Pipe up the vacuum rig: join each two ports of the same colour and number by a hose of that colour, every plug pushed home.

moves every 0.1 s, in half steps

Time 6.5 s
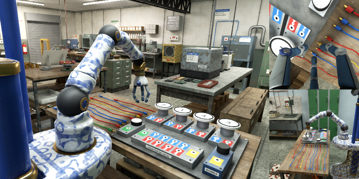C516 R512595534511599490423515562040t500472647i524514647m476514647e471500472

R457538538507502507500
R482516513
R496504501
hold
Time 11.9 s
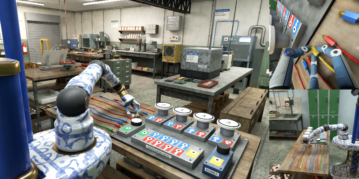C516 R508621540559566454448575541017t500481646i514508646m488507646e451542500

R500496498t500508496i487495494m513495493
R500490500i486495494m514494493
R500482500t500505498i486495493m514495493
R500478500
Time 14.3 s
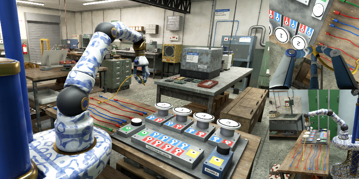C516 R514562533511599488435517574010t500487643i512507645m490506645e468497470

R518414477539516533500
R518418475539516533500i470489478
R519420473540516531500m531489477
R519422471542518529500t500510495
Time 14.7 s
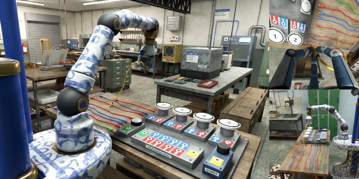C516 R517545529489598516444481580010t500487643i512507645m490506645e473489456

R519422469542518527500
R520422465542518527500
R523422459541520525500t500507497i473491482m528492481
R524422451539522521500t500504498i475493485m525494484
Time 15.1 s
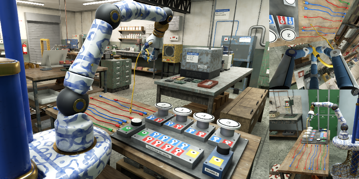C516 R521528522476585547462447576010t500487644i512507645m490506645e473483441

R528422438530524513500t500506497i472491481m528492481
R535424421517526507500t500509496i470489479m531490478
R540440407508522503500t500510495i469489477m532490476
R541462399502514502500
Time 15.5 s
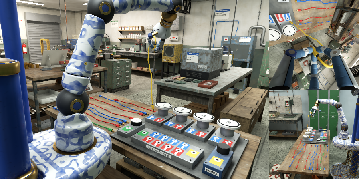C516 R528512507481575563478434572010t500487644i512507645m490506645e468479431

R540482403500506502500t500509495i469489478m531490477
R539496411i470490479
R535504423
R529508434t500508496i469490478
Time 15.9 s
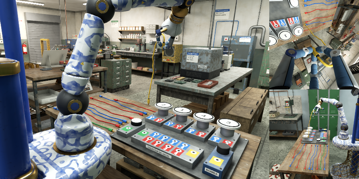C516 R536510488483575564481434572010t500487644i512507645m490506645e470478426

R523508445t500505498i472492482m529493481
R517506456t500501500i476494486m525495485
R511504469i475494485m526494484
R507502481i474494484
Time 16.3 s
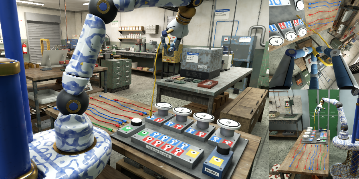C516 R540511478483575564481434572011t500486644i512507645m490506645e472479425

R504500490
R503500496
hold
hold
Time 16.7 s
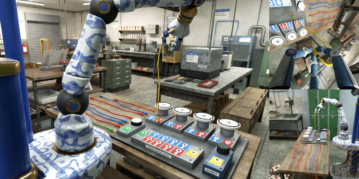C516 R541511477482575564481434573011t500486644i512507645m490506645e473479425

hold
hold
hold
hold
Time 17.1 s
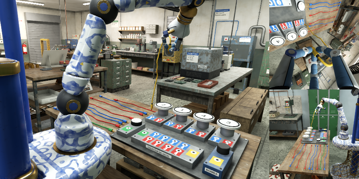C516 R541511477482575564481434573011t500486644i512507645m490506645e473479425

hold
hold
hold
hold
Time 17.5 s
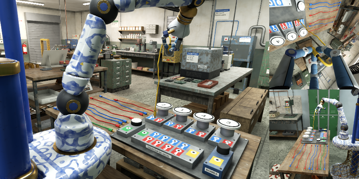C516 R541511477482575564481434573011t500486644i512507645m490506645e473479425

hold
hold
hold
hold
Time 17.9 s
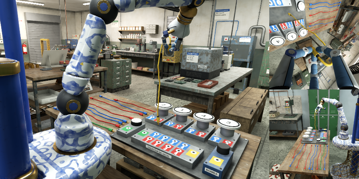C516 R541511477482575564481434573011t500486644i512507645m490506645e473479425

hold
hold
hold
hold
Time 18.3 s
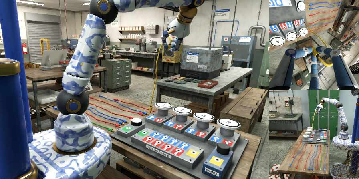C516 R541511477482575564481434573011t500486644i512507645m490506645e473479425

hold
hold
hold
hold
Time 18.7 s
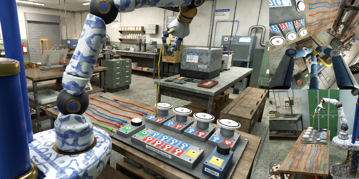C516 R541511477482575564481434573011t500486644i512507645m490506645e473479425

hold
hold
hold
hold
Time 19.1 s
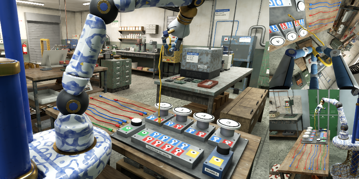C516 R541511477482575564481434573011t500486644i512507645m490506645e473479425

hold
hold
Rm526494483
hold
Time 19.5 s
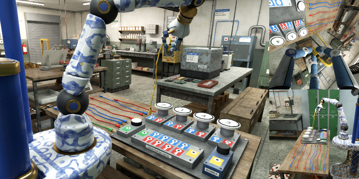C516 R541511477482575564481434573011t500486644i512507645m490506645e473479425

hold
hold
hold
hold
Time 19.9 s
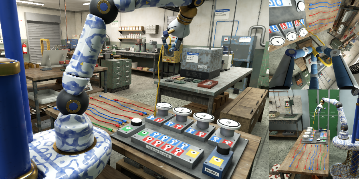C516 R541511477482575564481434573011t500486644i512507645m490506645e473479425

hold
hold
hold
Rt500501500
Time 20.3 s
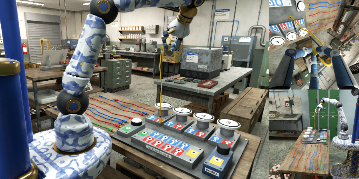C516 R541511477482575564481434573011t500486644i512507645m490506645e473479425

hold
hold
Rt500502499
hold
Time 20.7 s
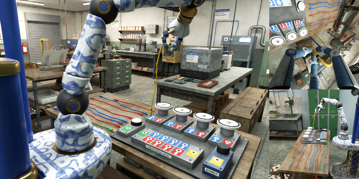C516 R541511477482575564481434573011t500486645i512507645m490506645e473479425

hold
hold
hold
Ri474493484
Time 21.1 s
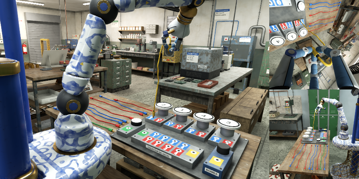C516 R541511477482575564481434573011t500486644i512507645m490506645e473479425

hold
hold
hold
hold
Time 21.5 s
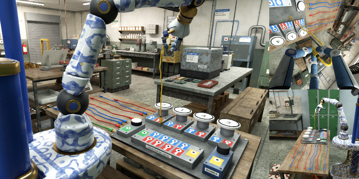C516 R541511477482575564481434573011t500486644i512507645m490506645e473479425

hold
hold
Rt500501500
hold
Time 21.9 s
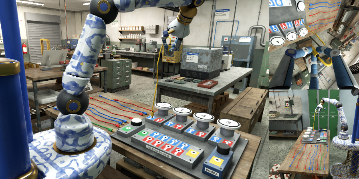C516 R541511477482575564481434573011t500486644i512507645m490506645e473479425

hold
hold
hold
hold
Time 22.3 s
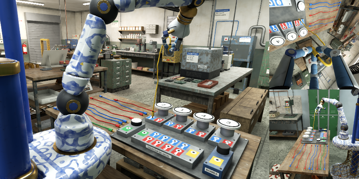C516 R541511477482575564481434573011t500485645i512507645m490506645e473479425

hold
hold
hold
hold
